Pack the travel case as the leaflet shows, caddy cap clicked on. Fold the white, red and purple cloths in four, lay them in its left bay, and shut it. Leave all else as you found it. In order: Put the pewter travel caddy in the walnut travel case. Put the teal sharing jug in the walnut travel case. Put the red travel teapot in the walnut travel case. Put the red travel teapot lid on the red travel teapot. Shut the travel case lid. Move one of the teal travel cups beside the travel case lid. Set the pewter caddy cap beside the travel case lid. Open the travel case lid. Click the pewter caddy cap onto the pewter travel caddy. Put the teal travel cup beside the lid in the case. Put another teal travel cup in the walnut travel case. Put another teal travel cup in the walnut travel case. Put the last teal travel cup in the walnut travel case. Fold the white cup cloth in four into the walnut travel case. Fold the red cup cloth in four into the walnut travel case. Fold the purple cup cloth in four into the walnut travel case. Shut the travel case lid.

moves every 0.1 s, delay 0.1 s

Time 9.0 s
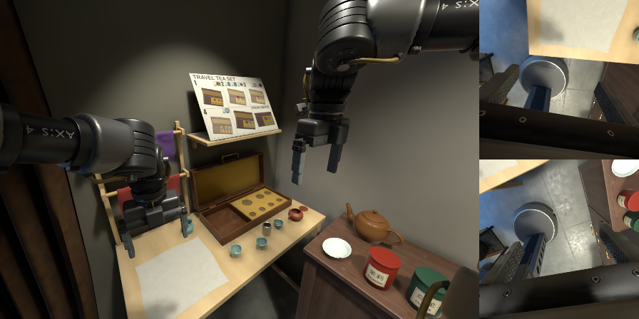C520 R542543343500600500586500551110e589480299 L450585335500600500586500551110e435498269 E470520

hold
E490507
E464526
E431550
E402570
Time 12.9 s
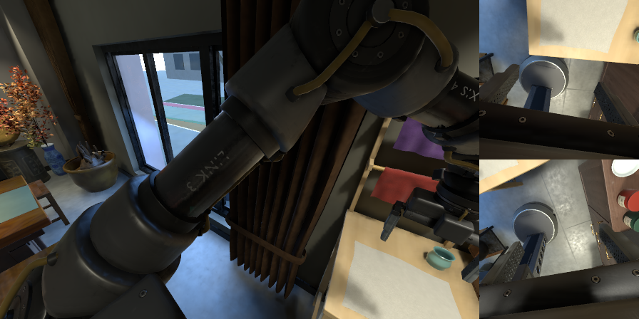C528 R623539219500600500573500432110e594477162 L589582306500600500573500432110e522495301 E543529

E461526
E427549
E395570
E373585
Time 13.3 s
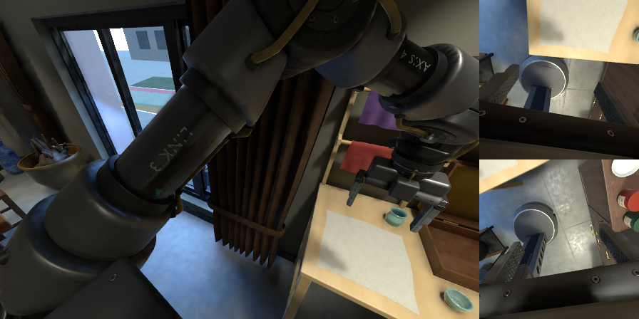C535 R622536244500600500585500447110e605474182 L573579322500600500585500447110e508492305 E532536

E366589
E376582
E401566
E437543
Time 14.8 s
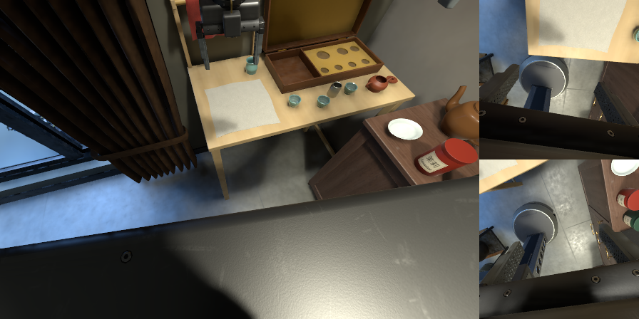C563 R583528327500600500599500515110e610465269 L494571355500600500599500515110e456483299 E491563

B500500455
L502500499 B500500446
B500500437
R500500499 B500500431
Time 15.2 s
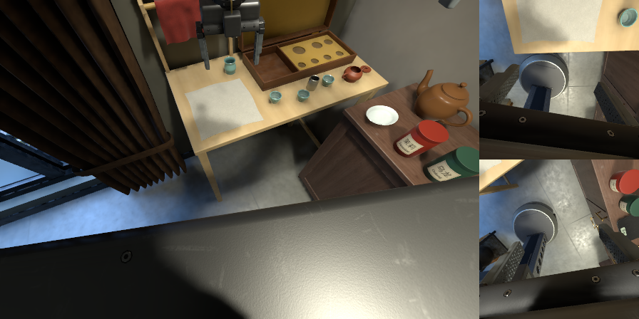C563 R583528327500600500599500515110e610465269 L494571355500600500599500515110e456483299 E491563

R501500498 L501499500 B500500427
B500500422
B500500420
B500500420
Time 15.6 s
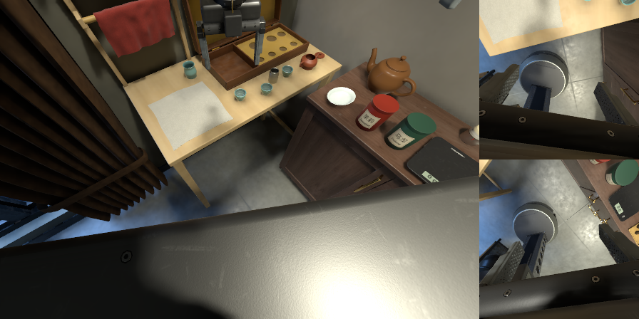C563 R583528327500600500599500515110e610465269 L495571355500600500599500515110e456483299 E491563

L500500499 B500500421
B500500422
B500500428
B500500433
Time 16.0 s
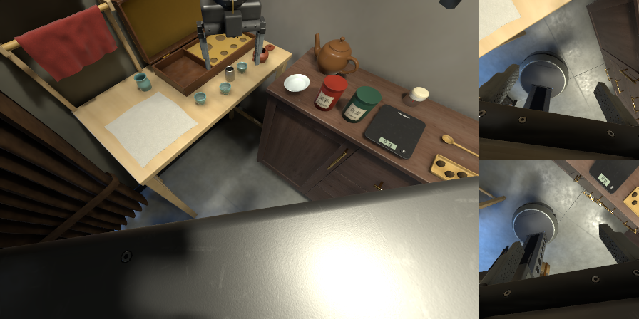C563 R583528327500600500599500515110e610465269 L495571355500600500599500515110e456483299 E491563

B500500439
B500500448
L498500500 B500500458
R498499501 B500500468
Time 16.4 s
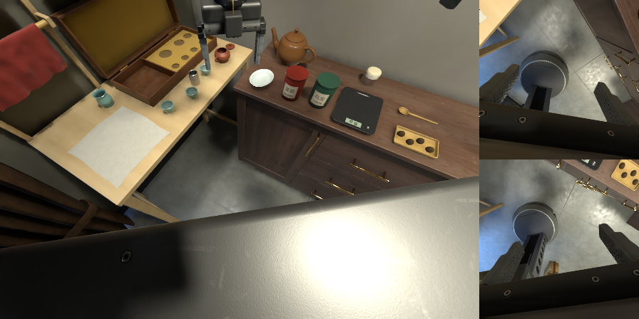C563 R583528327500600500599500515110e610465269 L495571355500600500599500515110e456483299 E491563

B500500478
L498500500 B500500489
R498500501 B504500497
B512500501
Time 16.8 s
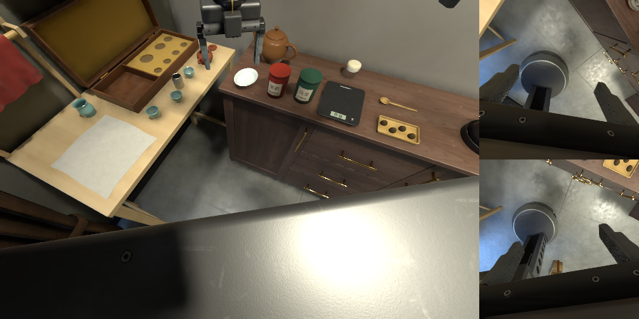C563 R583528327500600500599500515110e609465269 L494571355500600500599500515110e456483299 E491563

B523500501
B533500501
L499502504 B543500501
B552500501
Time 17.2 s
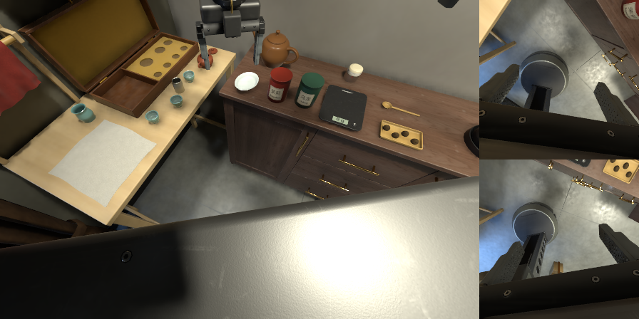C563 R583528328500600501599500515110e610465270 L494570355500600500599500515110e456483300 E491563

B559500501
B563500501
B567500501
B568500501
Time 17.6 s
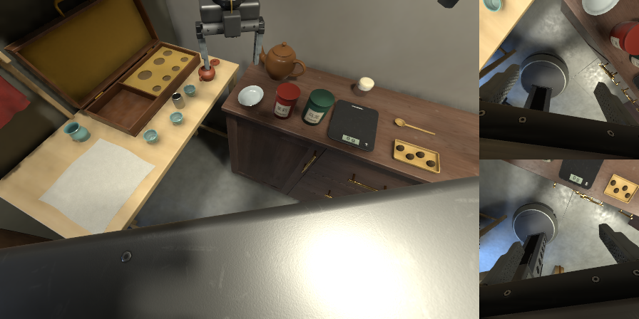C563 R583528327500600500599500515110e610465270 L494571355500600500599500515110e456483299 E491563

B567500501
B565500501
B561500501
B553500501
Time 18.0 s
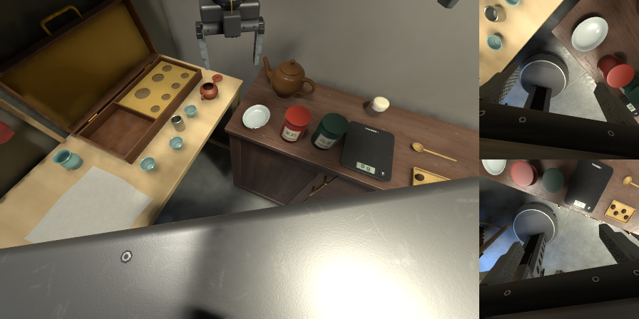C563 R583528327500600500599500515110e609465269 L494571355500600500599500515110e456483299 E491563

R500499497 B546500500
B537500500
B528500500
B516500500
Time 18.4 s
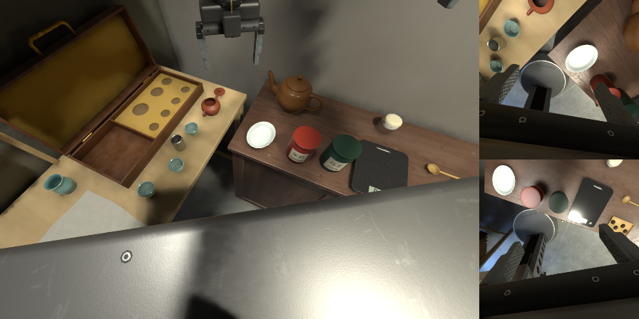C563 R583528327500600500599500515110e610465269 L494571355500600500599500515110e456483298 E491563

B506500501
B501500506
B500500515
B500500525
